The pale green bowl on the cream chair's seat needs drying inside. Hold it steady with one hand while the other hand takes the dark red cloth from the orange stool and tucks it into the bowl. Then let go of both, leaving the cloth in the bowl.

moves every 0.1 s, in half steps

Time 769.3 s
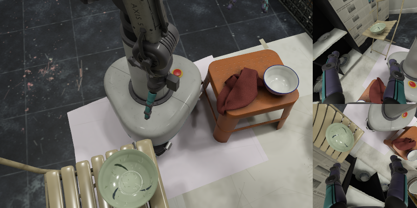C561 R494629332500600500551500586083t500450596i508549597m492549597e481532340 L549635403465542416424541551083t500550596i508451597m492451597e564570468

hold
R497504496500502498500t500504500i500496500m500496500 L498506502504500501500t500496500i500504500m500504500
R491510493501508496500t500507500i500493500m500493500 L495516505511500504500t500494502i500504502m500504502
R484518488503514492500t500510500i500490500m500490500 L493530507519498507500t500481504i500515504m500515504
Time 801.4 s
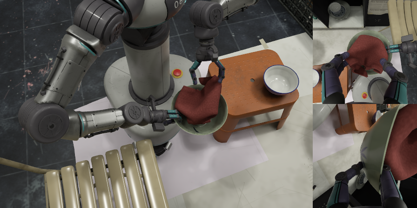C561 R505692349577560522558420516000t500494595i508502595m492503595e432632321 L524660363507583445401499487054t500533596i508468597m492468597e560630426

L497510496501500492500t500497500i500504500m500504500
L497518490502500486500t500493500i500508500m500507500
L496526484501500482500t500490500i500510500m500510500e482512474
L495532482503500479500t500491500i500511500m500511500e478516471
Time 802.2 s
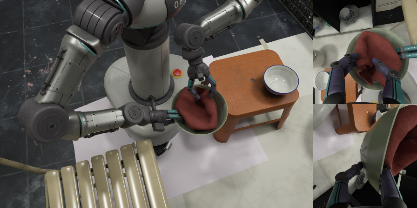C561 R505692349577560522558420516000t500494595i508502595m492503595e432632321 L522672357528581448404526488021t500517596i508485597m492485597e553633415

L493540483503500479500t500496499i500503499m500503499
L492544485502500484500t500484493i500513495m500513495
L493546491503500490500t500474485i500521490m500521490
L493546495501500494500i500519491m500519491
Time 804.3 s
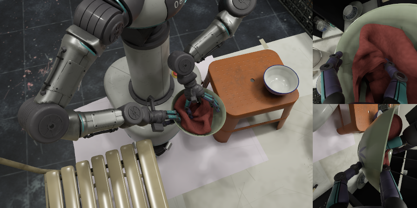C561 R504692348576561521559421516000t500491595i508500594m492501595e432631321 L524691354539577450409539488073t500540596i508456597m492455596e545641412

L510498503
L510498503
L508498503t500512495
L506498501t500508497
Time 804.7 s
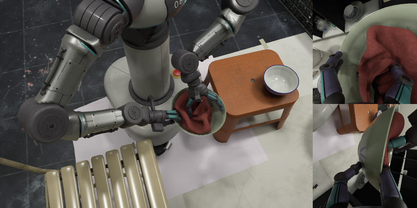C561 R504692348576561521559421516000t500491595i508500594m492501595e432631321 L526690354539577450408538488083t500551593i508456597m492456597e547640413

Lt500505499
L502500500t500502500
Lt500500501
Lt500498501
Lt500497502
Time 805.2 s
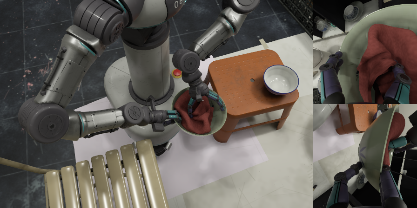C561 R505692349577561521559421516000t500491595i508500594m492501595e432631321 L527690354539577450408538488082t500550594i508456597m492456597e547639413

Lt500497502
Lt500497502
Lt500496502
L500500502t500496502
L495486509t500496502
L488470516
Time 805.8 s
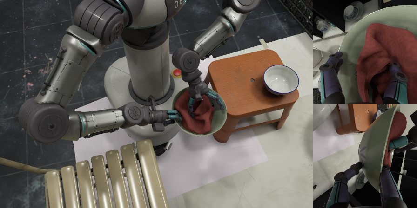C561 R505692349577560522558420516000t500492595i508500594m492502595e432632321 L526688355539577450408538488077t500545596i508456597m492456597e548639413

L485454518500500502500t500498500
L486444518499500506500
L492438517496500515500e525482517
L498436514493500523500t500501499
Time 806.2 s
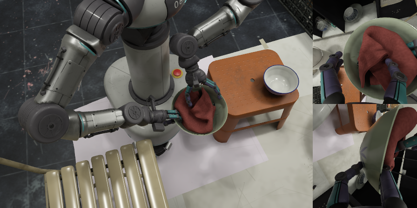C561 R505692349577560522558420516000t500493595i508501595m492502595e432632321 L523677359534579449406532487075t500543597i508456597m492456597e552635415

L502436512492500527500
L501438510494502527500
L501442510494502527500
L501446510494500525500
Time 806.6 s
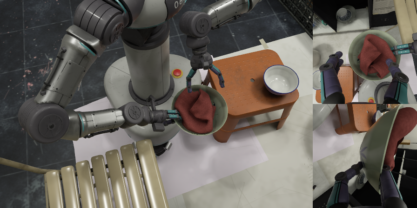C561 R505692349577560522558420516000t500493595i508501595m492502595e432632321 L523664361517581444402512487076t500544596i508456597m492456597e558630421

L503456508495500521500
L503468504496500515500
L500484502497500508500
hold
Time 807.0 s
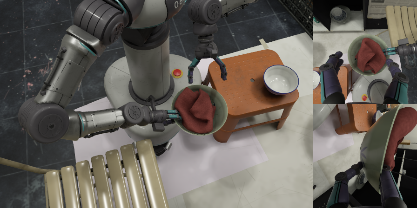C561 R505692349577560522558420516000t500493595i508501595m492502595e432632321 L523657362508581442401500487076t500544596i508456597m492456597e561628425

hold
R500498498500502500500 L502498502
R486498490500508500500 L515498508t500504500i500497500m500497500e507506517
R471498480500514498500e472488514 L529498518498500498500t500506500i500494500m500494500
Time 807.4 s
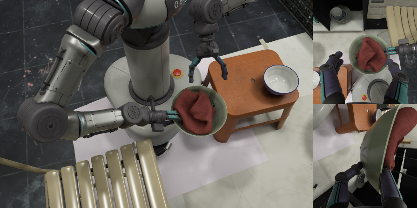C561 R504692347577560519559420514000t500493595i508501595m492502595e431631321 L525657363507581442401500487078t500545596i508456597m492456597e561628426

R457498472500520498500e462478518 L542496526496500499500i500495500
R448500463500524500500e473466508 L551494529494500499500
R441500458500528500500 L558494534494500499500
R437498457500530500500 L564494537494500499500
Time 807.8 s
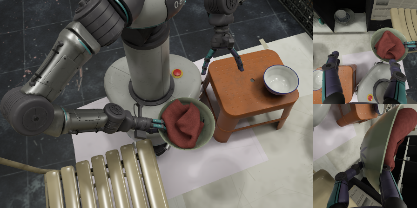C561 R493692339579561505561421504000t500493595i508501595m492502595e426623322 L535656369508578438401500487083t500550596i508450597m492450597e565627439

R437496459502530498500e575448447 L558494534
R440496460501530496500e560470467 L544496526496500501500
R434496453500532498500 L527498516
R432498451500532498500
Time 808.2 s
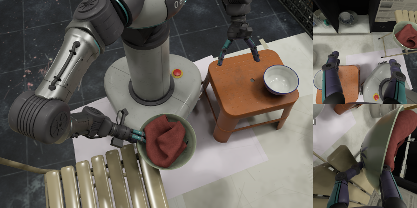C561 R479692330579560488560420490000t500493595i508502595m492502595e439615314 L545655375508576436401499487083t500550596i508450597m492450597e567625452

R432498451498532498500
R433498453498532500500
R434498453500532500500
R435498455500532498500
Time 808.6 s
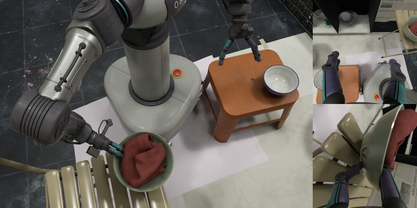C561 R464692319574560470556420476000t500493595i508502595m492502595e440614314 L545655375508576436401499487083t500550596i508450597m492450597e567625452

R446508463500526500500
R464522475498516500500
R482530486498510498500
R493530495
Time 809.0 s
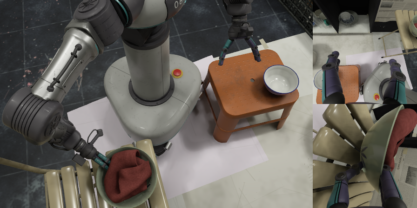C561 R456696313569560459552420469000t500493595i508502595m492502595e433617317 L545655375508577436401499487083t500550596i508450597m492450597e567625452

R498522500500500500500
hold
R500502500
hold
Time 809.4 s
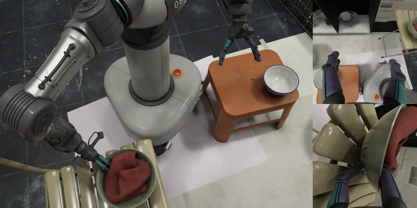C561 R455699312569560459552420469000t500494594i508502595m492503595e429619319 L545655375508577436401499487083t500550596i508450597m492450597e567625452

Rt500528476i500479485
Rt500524481i500484489m500483488
R500498502t500506496i500502499m500501499
Rt500481502i500523502m500523502
R498496502t500473502i500526502m500526502
